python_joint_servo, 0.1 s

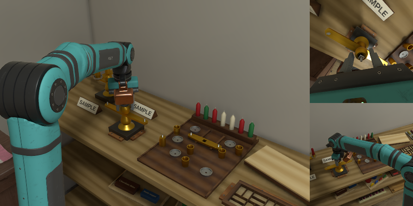R joints -32 5 103 -1 71 161, 604 340 113, 1 -1 -100, 78 -62 1, 46. Camera -80 -537 782, 60 62 -51, 71 -70 -2
arm.servo_j([-0.562, 0.096, 1.793, -0.009, 1.247, 2.808])
arm.gripper.move(0.046)

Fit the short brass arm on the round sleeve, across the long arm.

arm.servo_j([-0.559, 0.086, 1.762, -0.009, 1.288, 2.797])
